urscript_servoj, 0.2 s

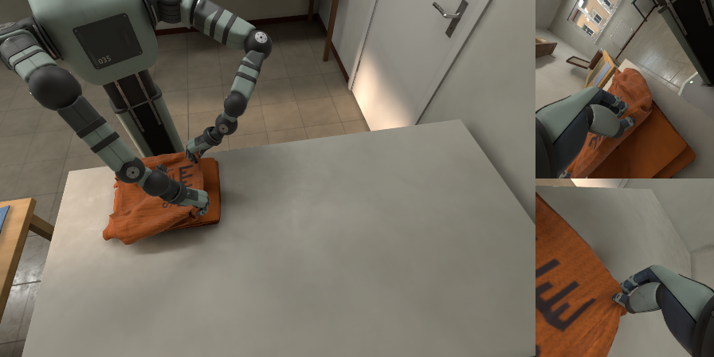R joints 103 -11 7 71 -20 -13 -47, 541 -4 874, -6 -13 -99, 40 91 -14, 0, tips 16 36 103, 18 49 106, 7 46 105, -11 40 102. L joints 62 44 93 100 55 -19 -151, 352 82 872, -7 -15 -99, 39 90 -17, 1, tips 12 -35 102, 18 -49 105, 3 -48 104, -11 -44 102. Torso joints 824. Base. Camera 1021 -36 1701, -46 28 -84, 54 84 -2
servoj([1.7998, -0.1973, 0.1149, 1.2470, -0.3462, -0.2277, -0.8122]) # right
rq_move(255) # right
set_thumb([0.016, 0.036, 0.103]) # right
set_index([0.018, 0.049, 0.106]) # right
set_middle([0.007, 0.046, 0.105]) # right
set_ring([-0.011, 0.040, 0.102]) # right
servoj([1.0876, 0.7608, 1.6290, 1.7417, 0.9567, -0.3333, -2.6353]) # left
rq_move(251) # left
set_thumb([0.012, -0.035, 0.102]) # left
set_index([0.018, -0.049, 0.105]) # left
set_middle([0.003, -0.048, 0.104]) # left
set_ring([-0.011, -0.044, 0.102]) # left
set_torso([0.824])
set_base([0.000, 0.000, 0.0000])

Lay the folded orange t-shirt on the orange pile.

servoj([1.7249, -0.2197, 0.1205, 1.1418, -0.3245, -0.2515, -0.7988]) # right
set_thumb([0.019, 0.071, 0.080]) # right
set_index([0.016, 0.023, 0.093]) # right
set_middle([0.005, 0.034, 0.099]) # right
set_ring([-0.011, 0.041, 0.102]) # right
servoj([1.0827, 0.7620, 1.5971, 1.6736, 0.9449, -0.3650, -2.7008]) # left
rq_move(255) # left
set_thumb([0.018, -0.066, 0.082]) # left
set_index([0.016, -0.025, 0.093]) # left
set_middle([0.004, -0.038, 0.099]) # left
set_ring([-0.011, -0.043, 0.102]) # left
set_base([0.000, 0.000, 0.0001])
